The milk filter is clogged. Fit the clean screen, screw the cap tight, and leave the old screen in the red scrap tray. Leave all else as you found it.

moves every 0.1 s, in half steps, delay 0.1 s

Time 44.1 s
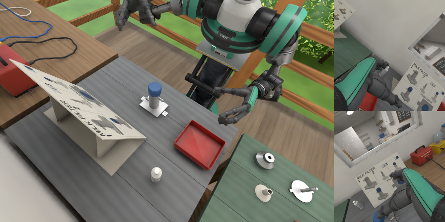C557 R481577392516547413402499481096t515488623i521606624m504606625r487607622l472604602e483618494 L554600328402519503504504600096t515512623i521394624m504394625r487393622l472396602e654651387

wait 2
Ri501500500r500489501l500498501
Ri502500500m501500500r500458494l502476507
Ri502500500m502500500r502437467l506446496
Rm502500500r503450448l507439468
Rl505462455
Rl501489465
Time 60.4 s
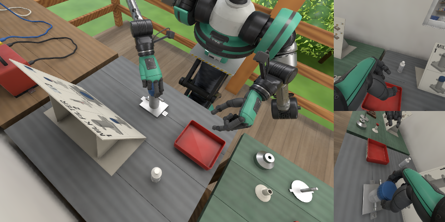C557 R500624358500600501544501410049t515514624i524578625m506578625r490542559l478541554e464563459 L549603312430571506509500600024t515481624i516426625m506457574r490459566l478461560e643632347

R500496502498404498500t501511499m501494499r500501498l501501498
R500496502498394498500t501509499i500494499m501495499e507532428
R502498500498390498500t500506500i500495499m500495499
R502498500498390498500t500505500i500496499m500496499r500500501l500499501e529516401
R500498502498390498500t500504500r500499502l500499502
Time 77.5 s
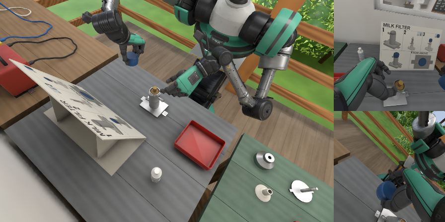C557 R474611387500600500546500589047t515515624i524577625m506576625r490543556l478542551e470555444 L510613354436571530542500591024t515481624i516426625m506457574r490459566l478461560e615636349

L481522510i500503500m500500499
L474532513t500499500i499500500m501500500
L476530513t500497500i500503500m500500501
L480524512t500495499i500505499m500500499
L481522510t500499500i500500501m499500500
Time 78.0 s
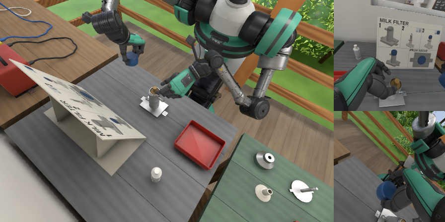C557 R474611387500600500546500589047t515515624i524577625m506576625r490543556l478542551e470555444 L505619356437571530542500591019t515477624i515429625m506457574r490459566l478461560e613638352

L483520509t500497500i500503500
L485518509m500500501
L489514506t500497501i500505500
L494506503t500497500i500504500
Lt500496500i500504500
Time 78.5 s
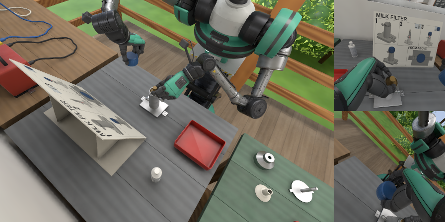C557 R474611387500600500546500589047t515515624i524577625m506576625r490543556l478542551e470555444 L501624358436571530542500591013t515473625i516433625m506457574r490459566l478461560e612640354

L500500500500498500500t500495500i500505500
Li500504500
Lt499496500i500505500
Lt499495500i500505500
Lt500495500i501505500
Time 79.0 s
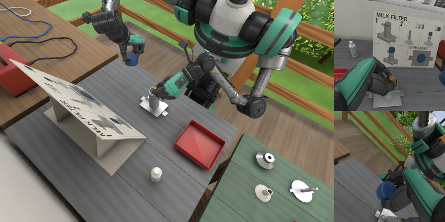C557 R474611387500600500546500589047t515515624i524577625m506576625r490543556l478542551e470555444 L501624358436571529542500591004t515467625i516440626m506457574r490459566l478461560e611640354

Lt501496498i501504498m500500499
L500486500t501491497i501509497m500500497r500500498l501499498
L500460500t502486495i502513495r500500497
L500432500m500500497l501499497e464470480
L500410500t501485495i502513495m500500497r500500497
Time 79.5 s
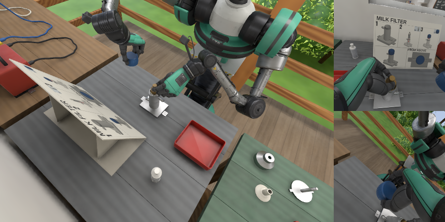C557 R474611387500600500546500589047t515515624i524577625m506576625r490543556l478542551e470555444 L501616358436571529542500591001t515465624i516442625m506456572r490459563l479460557e607637352

L502398498500498500500m500500497r500500497l500500498
R500500500 L505396495500496500500m500500497l500500498e452432460
L521418480500492500500t501492498i501508498m500500497r500500497l500500498e481436455
L548462451500486500500t502490497i502510497m500500497l500499498e525474469
L565498433500486500500t501491497i501508497m500500497r500499497l500499498e558508483
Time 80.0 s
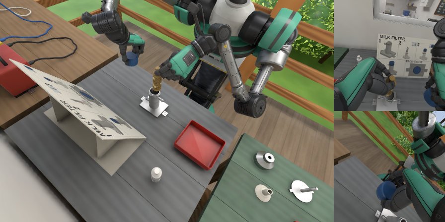C557 R474611387500600500546500589047t515515624i524577625m506576625r490543556l478542551e470555444 L504595355435571526537500593002t515466624i516441625m506456567r490460560l479460554e598625345

L572516428500486500500t501492498m500500497l500499498e574518491
L572522428500486500500t501490497i501510497m500500497r500499498l500499498
L570526428500488500500t501492498i501508498m500499498
L568526428500488498500t501491497i501509497r499499499
L570524428500486498500t501492498i501508498
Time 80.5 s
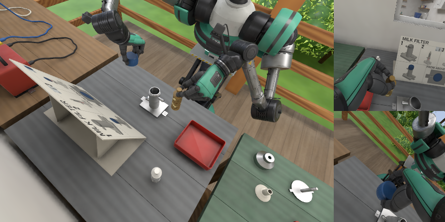C557 R474611387500600500546500589047t515515624i524577625m506576625r490543556l478542551e470555444 L525601332432571517524500597002t515466624i516442625m507455563r490458557l478458551e622630343

L570524428500486500500r500499499
L570524428500486500500
L569530430500486500500t502491497i502509496e564514527
L565540433500486500500t502489497i502511496e561518535
L555556445500486500500t502487496i502512495
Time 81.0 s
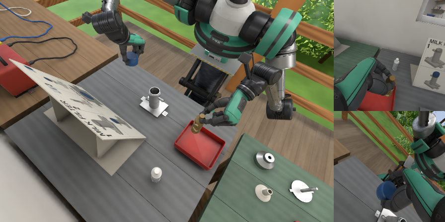C557 R474611387500600500546500589047t515515624i524577625m506576625r490543556l478542551e470555444 L544609313430571508511500599002t515466624i516442625m507455563r490457556l478458551e641634349

L539576460500484498500t501485495i502514495
L524582477498484498500t502483494i503516494
L510568490498490500500t502482493i503517493
L502550500500494500500
L500538502t502485495i502515494
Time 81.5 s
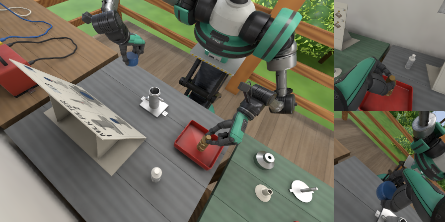C557 R474611387500600500546500589047t515515624i524577625m506576625r490543556l478542551e470555444 L550628306430571500500500600001t515465624i516442625m507455563r490457556l478458551e651639360

L500524500t501492498i502508498
L500512500t500499500i501501500
Lt500501500i500499500
L500498502t500501500i499499500
Lt500502500i499498500
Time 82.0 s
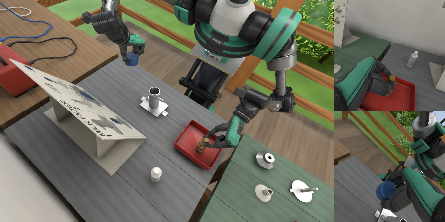C557 R474611387500600500546500589047t515515624i524577625m506576625r490543556l478542551e470555444 L550631306430572500500500600004t515467624i516440626m507455563r490457556l478458551e651640362

Lt500502500i500498500
Lt500508500i500492500m500500502r500502502l500501501
Lt500508500i499491500m500500504r500502506l500500503
Lm500501504r500500505l500501503
Lm500501507r500500503l501503504
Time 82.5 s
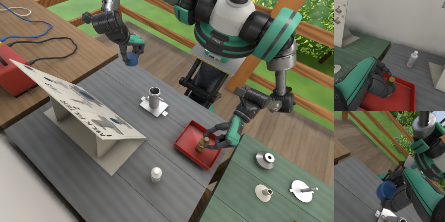C557 R474611387500600500546500589047t515515624i524577625m506576625r490543556l478542551e470555444 L550631306430572500500500600017t515475624i515431626m507456567r490459561l478459554e651640362

Lt500499500i500501500m500500504r500500502l501502505
L508484501500496500500t500502500i500498500m500499504
L518458499500494502500t501500500i500501500m500500502r500500502
L506442489500492502500t500504500i500496500m500500502r500500502l500500502
L480442471498488502500t500501500i500501500m500500502
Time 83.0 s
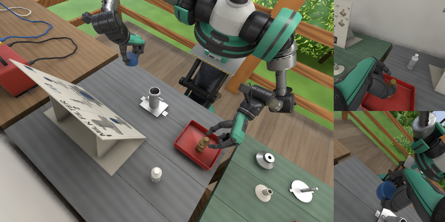C557 R474611387500600500546500589047t515515624i524577625m506576625r490543556l478542551e470555444 L552623305429571497496500600019t515477624i515429626m507456572r490459564l479461559e650639359

L451462456498486502500t500503500i500497500r500500502
L430486450500488502500t500502500m500500501
L420502450500490502500r500501501e421490466
L418506450498490502500t501500500i500501500e422488472
L420506450498488502500t500501500i500499500e419486478
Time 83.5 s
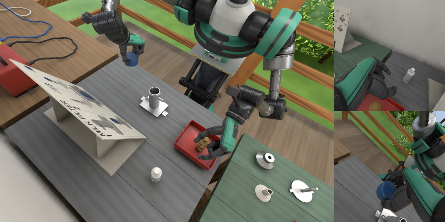C557 R474611386500600500546500589047t515515624i524577625m506576625r490543556l478542551e470555444 L536619293429570490486500599023t515480624i515426626m507456574r490460566l479461560e633637350

L420504450498488502500
L429506456498492502500
L445506467498494502500
L466504480
Rt501528494i499486498 L486500492
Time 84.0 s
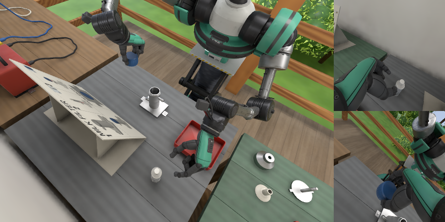C557 R474611387500600500546500589047t515515624i524577625m506576625r490543556l478542551e470555444 L518620282429569485479500598024t515480624i515425626m507456574r490460566l479461560e614632346

L500500500500498500500
hold
L500500500t500499500i500502500
Rt502527495 L491512498t500498500i500504500
L477526494t501491499i501509498m500501499r500499499l500500498
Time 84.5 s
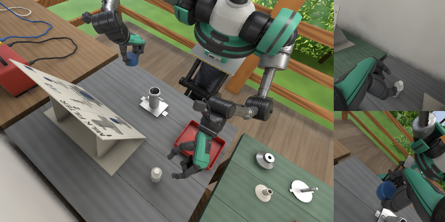C557 R474611387500600500546500589047t515515624i524577626m506577625r490543556l478542551e470555444 L516621281429569484478500597023t515480624i515427626m507456574r490460566l479461560e612632346

L470534493t500496500i500504500m499501501r500500501l501500500
Rt502526495i498487498m499487496 L473530495t500495499i500506499m499500500r499500500l500500499
L477524496t499501501i499499501m500500501r500500501l500500501
Rt503527494 L479520496t499502500
Rt503529494i499486498 L481518495t500497500i500504500
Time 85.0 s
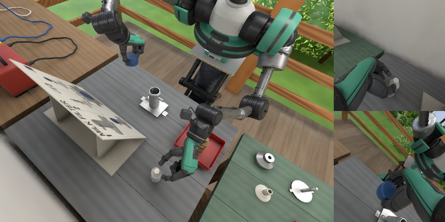C557 R474611387500600500546500589047t515514625i524577626m505576625r490543556l478542551e470555444 L509629279429569484478500598016t515475624i515432626m506457574r490460566l478461560e607632347

L481518497t500495500i500506500
Rt503531493i499485497m500485496 L487514498i500506500
Lt500496500i501505500
Rt503529493i498485497m500486496 L500498500500498500500t500496500i501506500
Lt500496500i501506500
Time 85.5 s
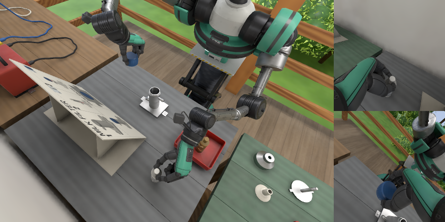C557 R474611387500600500546500589047t515515625i524577626m505576625r490543556l478542551e470555444 L506632278429569484478500597006t515470624i516439626m507457574r490460566l478461560e605632348

Lt500496500i500506500
Lt500496499i500505498
Lt501490497i502510496m500500497r500500497l501499498
Rt502528494 Lt502484494i503515493
Rt502527494i499486497m500487496 Lt501488496i502511496m500500497r500500497l501500497
